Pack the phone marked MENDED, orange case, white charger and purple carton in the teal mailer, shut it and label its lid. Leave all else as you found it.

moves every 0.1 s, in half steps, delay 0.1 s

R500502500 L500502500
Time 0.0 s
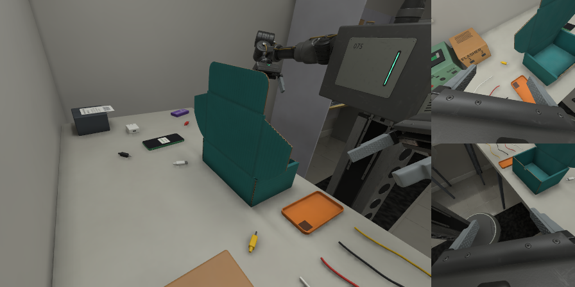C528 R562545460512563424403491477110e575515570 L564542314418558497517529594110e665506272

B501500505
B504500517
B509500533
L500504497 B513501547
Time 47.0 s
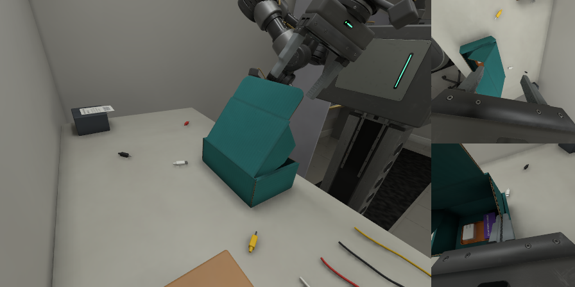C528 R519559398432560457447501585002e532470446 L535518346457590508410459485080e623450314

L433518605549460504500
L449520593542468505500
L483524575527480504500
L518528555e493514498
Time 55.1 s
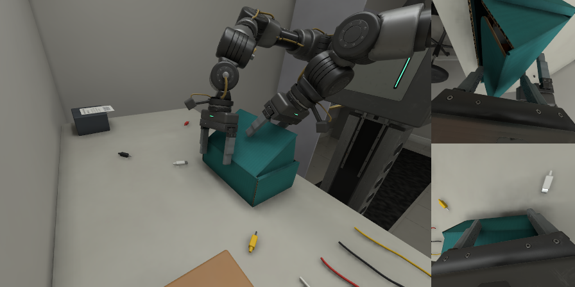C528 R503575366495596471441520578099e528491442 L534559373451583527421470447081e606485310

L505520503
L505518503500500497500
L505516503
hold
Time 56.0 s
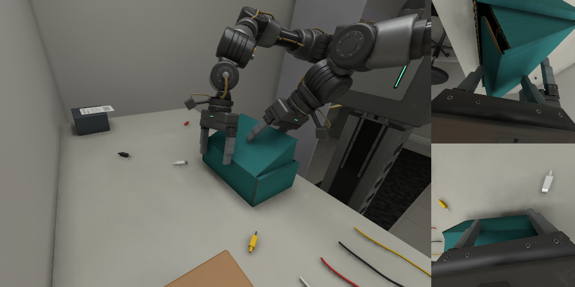C528 R503575366495596471441520578099e528491442 L535563374450583526421469447081e606487310

L519512518508500488500
L517514515510500484500
L513516510512500483500
L509516508512502483500
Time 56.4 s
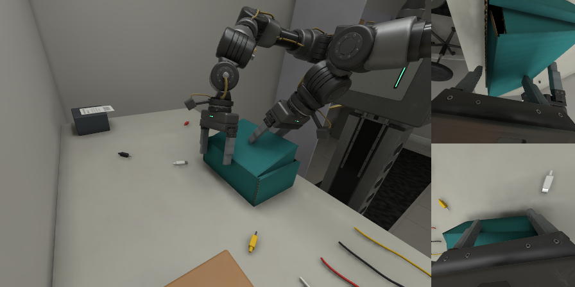C528 R503575366495596471441520578099e528491442 L538565376457585530419478445086e605488310

L508516507512502483500
L508518507510500484500
L507518505508500488500
L504518505505500491500
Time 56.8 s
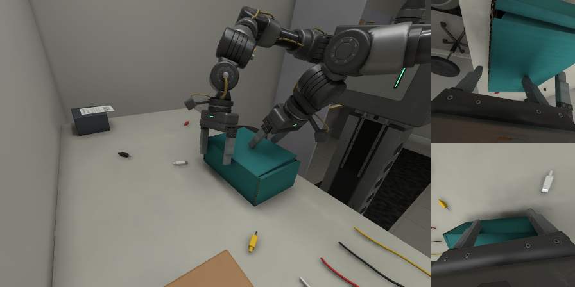C528 R503575366495596471441520578099e528491442 L539567377466586537418491444086e605491310

L504514505
L503510503
L503510503
hold
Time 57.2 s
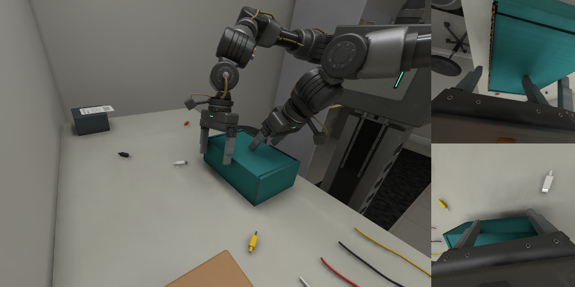C528 R503575366495596471441520578099e528491442 L539569377467587538418493444086e605492310

hold
R489468499500502500460 L515478496502504496460e511474494
R474438503497506500460 L530448489503506495460
R452444536488516502460 L548436477505508493460
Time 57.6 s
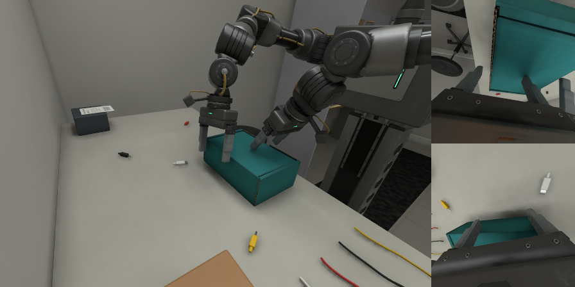C528 R501571366494595471442521579096e529489442 L541566377469587539417494445083e605491309

R431478576478528502460e456494618 L563450470504512492464
R415502602471534503460e450516648 L550470475502510493500
R413514606471536503470e462528651 L525486490502506496500
R415518607471536503500e475538644 L511494494
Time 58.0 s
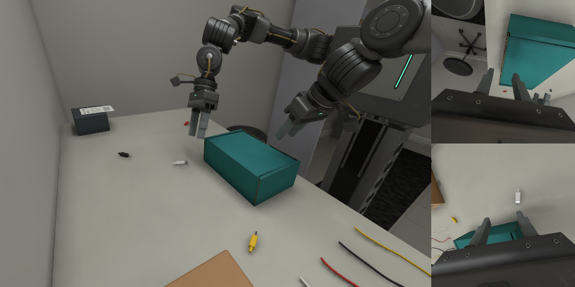C528 R487566382485590458458533585048e522487462 L551557372475587542413499450040e614484302

R418514605471536503500e488542638 L505500496502502499500
R422512607471536503500e500540634
R421512610468536502500e508544625
R424512613468536502500e516544616
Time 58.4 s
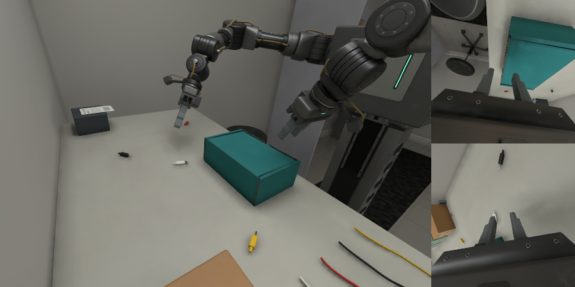C528 R469568405471579446480550584030e519496491 L552556371476587543413500451040e615483301

R426512616468536502500e524542612 L500502500
R431508615468536502500e529540600
R432506619467536504500
R436506621466536502500
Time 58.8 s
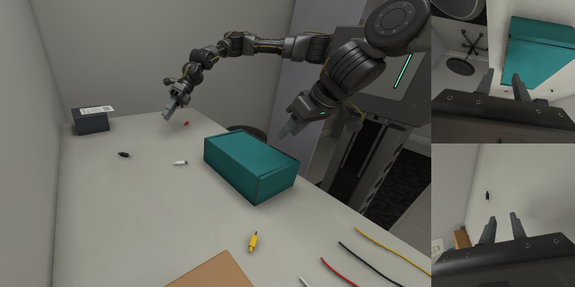C528 R454570429455565439501568573030e523505515 L552556371476587543413500451040e615483301

R437506625466536502500
R441504625464536503500
R442504626464536503500
R444504628464536503500e527528540
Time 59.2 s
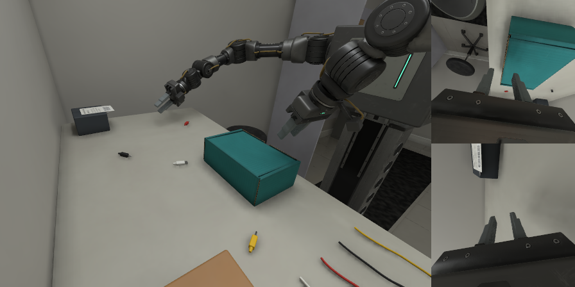C528 R441571456437549439517585551030e531513531 L552556371476587543413500451040e615483301

R444504628465536505500e524524530
R449504615470532504500
R458504598474526503500
R472504567481520502500
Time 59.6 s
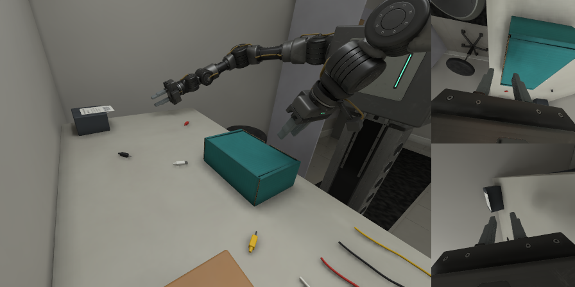C528 R429571481423534446524594525030e536519537 L552556371476587543413500451040e615483301

R485504538488512502500
R493502516
hold
hold
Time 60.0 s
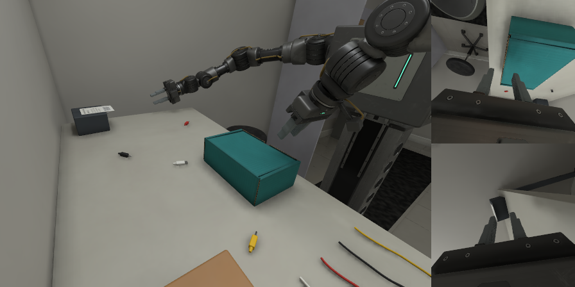C528 R426571489419529450524596516030e537522538 L552556371476587543413500451040e615483301

hold
hold
hold
R500500497
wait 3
B504500503
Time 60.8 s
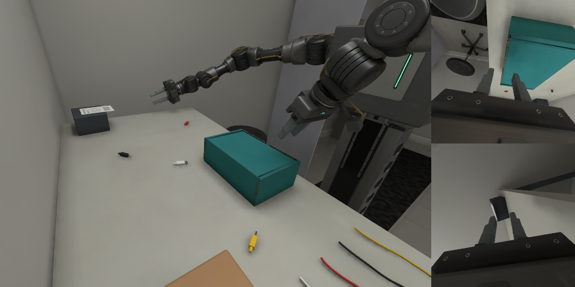C528 R426571489418529450524596516030e537522538 L552556371476587543413500451040e615483301

B517500511
B532500518
B541500517
B540500515
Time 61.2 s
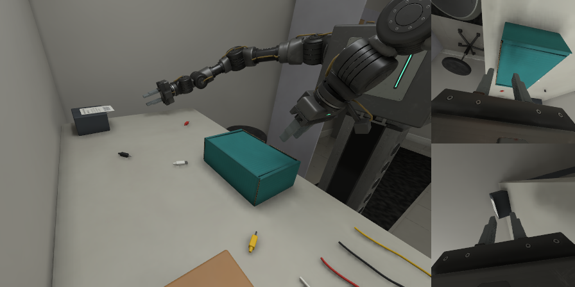C528 R416570470421529445523596517030e521522523 L548555360473587542416500446040e614483292

B531500512
B515499503
hold
hold
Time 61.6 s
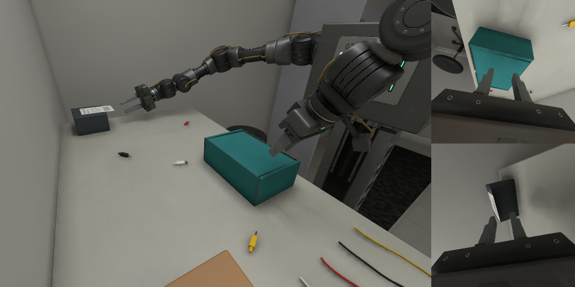C528 R404572456423530443523595518030e511522515 L540557350473587542417501444040e610483286

hold
hold
hold
hold
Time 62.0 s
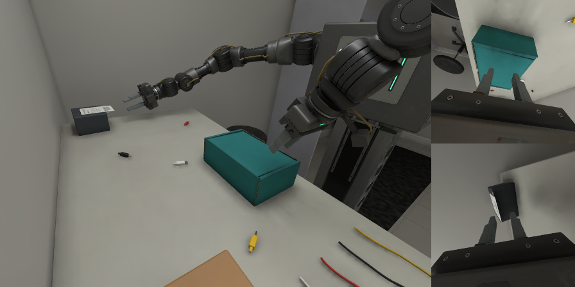C528 R405571458423529443523596518030e512522516 L541556351472587541417500444040e610483287

hold
hold
hold
hold
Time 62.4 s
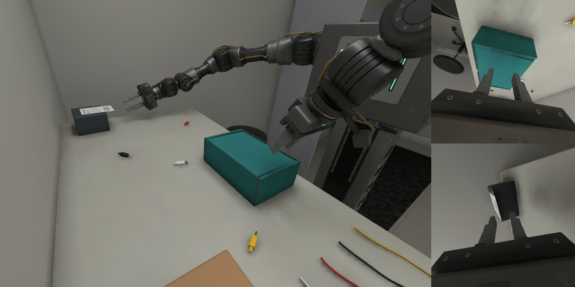C528 R406571457423529443523596518030e512522516 L541556351472587541417500444040e610483287

R475504482 B500500500
R451506468499502498500
R445508460
R454508465
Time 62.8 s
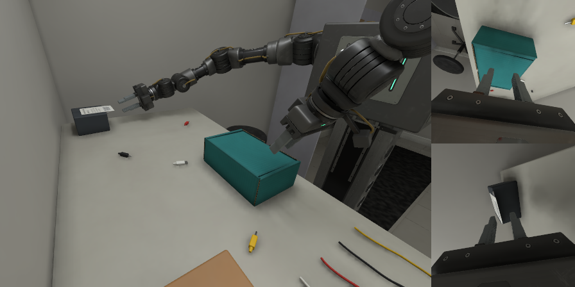C528 R400571454423529443523596517030e509524509 L541556351472587541417500444040e610483287

R467502475
R479498486
R489500493
hold
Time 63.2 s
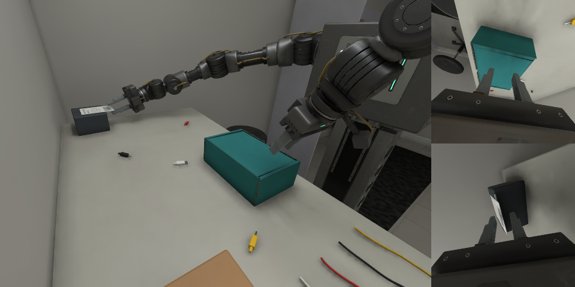C528 R393572448423529443524596517030e505528498 L541556351472587541417500444040e610483287

hold
R500502500
R500502500500500500470
hold
